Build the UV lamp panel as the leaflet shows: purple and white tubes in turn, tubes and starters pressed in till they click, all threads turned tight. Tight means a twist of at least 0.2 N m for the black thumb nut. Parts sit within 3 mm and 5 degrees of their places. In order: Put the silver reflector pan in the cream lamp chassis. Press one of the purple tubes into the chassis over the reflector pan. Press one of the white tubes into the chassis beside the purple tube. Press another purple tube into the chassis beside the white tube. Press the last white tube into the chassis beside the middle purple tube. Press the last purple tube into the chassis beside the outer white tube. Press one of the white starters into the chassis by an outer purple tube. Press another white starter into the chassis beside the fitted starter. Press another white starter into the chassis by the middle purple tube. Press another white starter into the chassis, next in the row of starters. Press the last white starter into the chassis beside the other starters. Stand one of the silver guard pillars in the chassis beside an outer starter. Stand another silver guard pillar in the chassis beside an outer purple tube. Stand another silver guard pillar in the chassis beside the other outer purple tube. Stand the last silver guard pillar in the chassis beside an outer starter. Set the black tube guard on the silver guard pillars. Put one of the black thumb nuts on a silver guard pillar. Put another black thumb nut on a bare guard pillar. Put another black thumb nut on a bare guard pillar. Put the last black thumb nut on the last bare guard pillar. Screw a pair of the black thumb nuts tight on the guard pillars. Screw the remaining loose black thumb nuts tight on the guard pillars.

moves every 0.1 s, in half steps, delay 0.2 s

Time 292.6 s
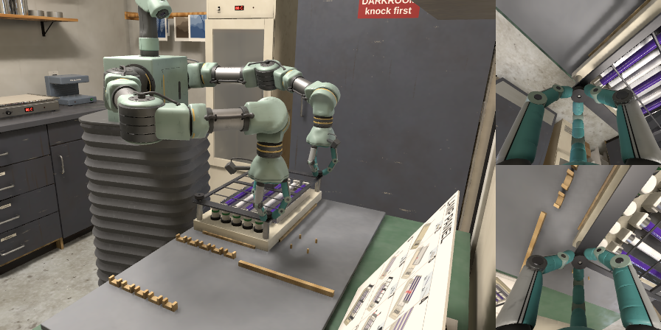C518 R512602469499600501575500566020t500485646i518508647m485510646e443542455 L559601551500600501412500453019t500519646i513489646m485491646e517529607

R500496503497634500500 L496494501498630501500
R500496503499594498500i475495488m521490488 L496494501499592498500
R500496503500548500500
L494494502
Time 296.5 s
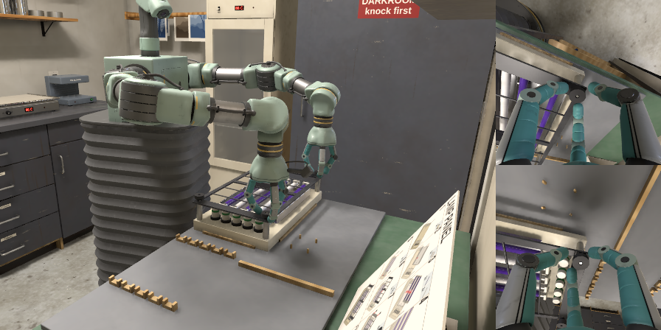C518 R512602470500600500443500418035t500474646i522513647m478510646e443531455 L559601551500600500581500559036t500526647i522487646m478487646e518531608

R501496504500364500500m498500501 L498498507500366500500
R501496504500364500500m497498501 L498498507500366500500
R499496506500362500500m497497501 L498496504500368500500
R497496503500362500500 L495496504500368500500
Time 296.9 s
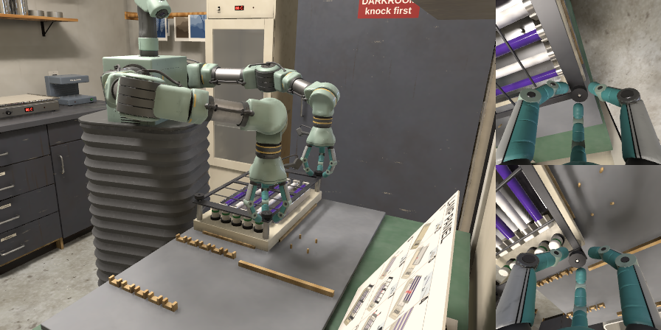C518 R512602469500600501524500403036t500474646i522513647m480516646e444529455 L558601551500600500512500599036t500526647i522487646m478487646e518532609

R494498499500366500500 L494496502500370500500
R497498500500400500500m500499500 L494496502500404500500e498518494
R497498503500446500500 L497498503500448500500
hold
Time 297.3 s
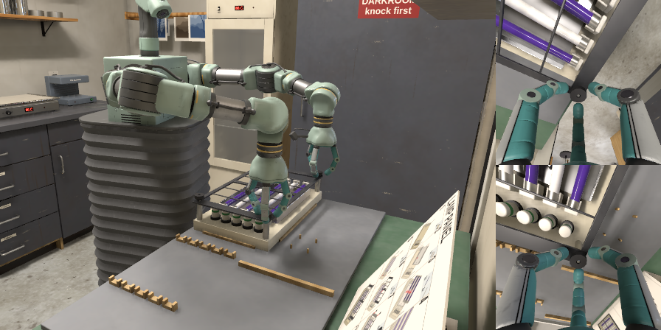C518 R512602469500600501588500452037t500474646i522515647m477514647e444527455 L558601551500600500437500577036t500526647i522487646m478487646e518533609

hold
Rt500500501i501495500 L495496504499500498500
Ri501494500
Ri501493499
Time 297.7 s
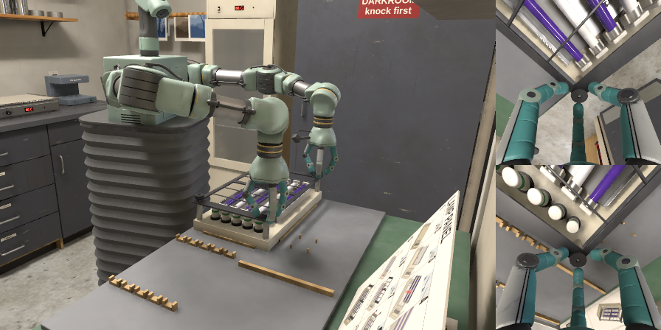C518 R512602469500600501594500465037t500474646i521518647m478513647e444526455 L558601551499600500427499568036t500526647i522487646m478487646e518534609

Rt500502500i499491499m503498500 Lt500497500i498501500m501501500
Rt500505500i497492499m505497500 Lt500495500i496502500m504502500
Lt500495500
R495498507500504500500t500505500i496492499m505497500 L497498505500504500500t500495500i496502500m504502500
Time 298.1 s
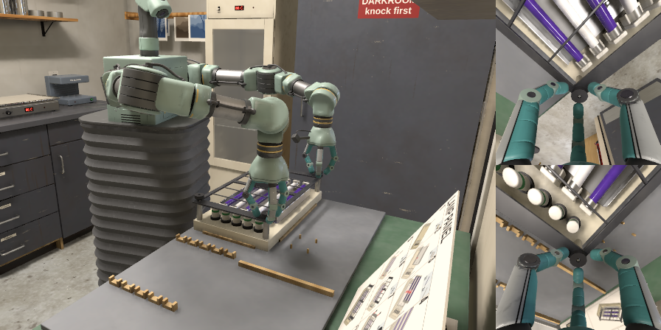C518 R512602469500600501594500465034t500476647i521517647m480512647e444526455 L558601551500600500427500568033t500524647i521488646m479488646e518534609

R494500505500508500500t500500499i496492499m505497500 L497496505500508500500t500495500i496503500m504502500
R495500504500526500500m505497500 L497496505500526500500t500500499i496503500m504502500
R495500504501548502500t500499500i495491499m505497500 L497496503500548500500t500501499i496503500m504502500
R495498504501582502500m501499499 L497498503500580500500t500498499i499500500m500501500
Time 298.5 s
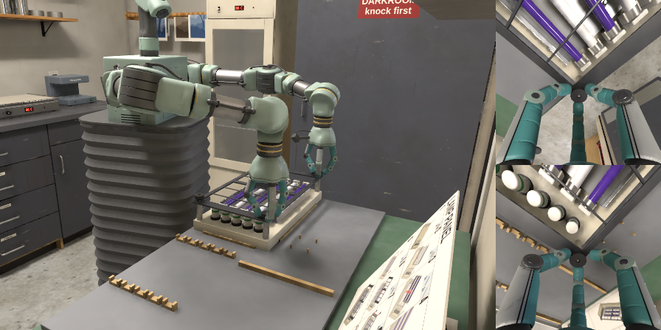C518 R512602469500600501590500457027t500478646i519516648m485509647e444526455 L558601551500600500433500574024t500521647i517490647m483490647e518534609

R495498504500612500500i494493499 L495498504500606500500t500487496i488507494m511507494
R495498504500634500500t500503499i494494497m507495497 L495498507500622500500t500476489i476515483m524514484
R497498505500642500500t500515493i480487487m522486487e507508502 L497498505500630500500t500467480i466522470m535520471
R497498505500642500500t500526485i468482474m533479473 L498496504500630500500
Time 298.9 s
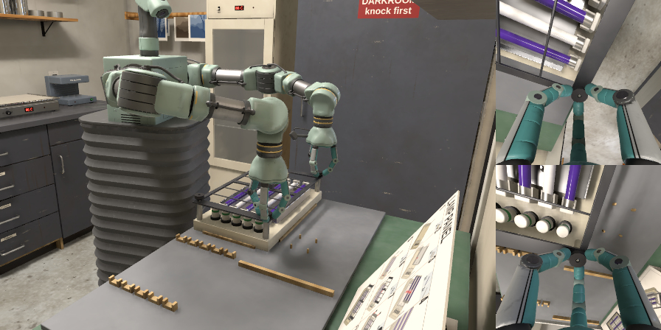C518 R512602469500600501554500416023t500478647i517510648m486510647e444528455 L558601551500600500481500598020t500519646i514490646m485491646e518533609

R499498506500642500500t500529482i464480469m537477467 L497496503500632500500t500470481i469523471m532521472
R499496506500642500500 L497496503497632500500m531521473
R499496506500642500500i466480471m534477468 L497496503497632500500i469524472
R501496504500642500500m531474468 L498496504498630501500
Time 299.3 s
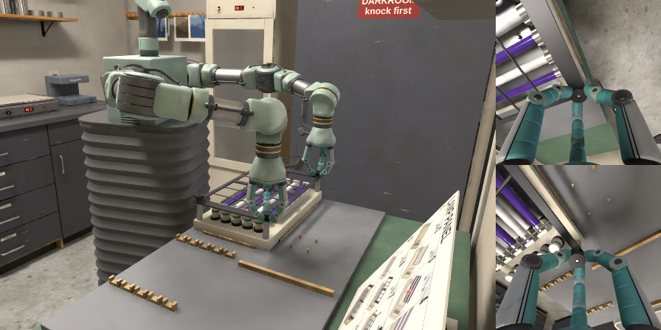C518 R512602469500600500471501404018t500480645i514509646m491511646e443530455 L558601551500600501557500582018t500518646i513490645m487490645e518532609

R501498502500490500500i461482469m523471473 L498498504500490500500
Ri460484469m522470474
Ri459486468m522469473
hold
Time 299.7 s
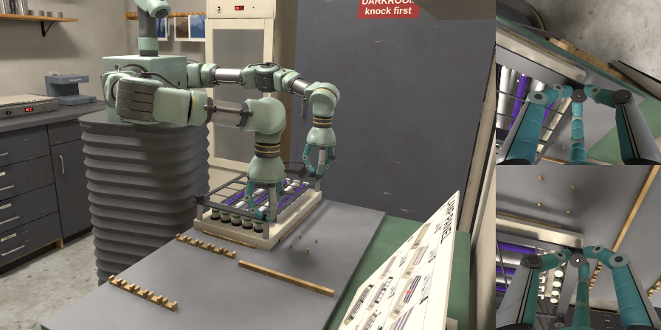C518 R511602470500600500443500418019t500480645i517508647m495512645e443531455 L558602551500600500578500563018t500518646i514491645m487490645e518532608

R498498504
R498498504500502500500t501528483i463482469m526471471 L498498504500502500500i468524471m529523473
R498498504500514500500 L498498504500514500500
R498498504500530500500t501528483m525470471 L498498504500530500500
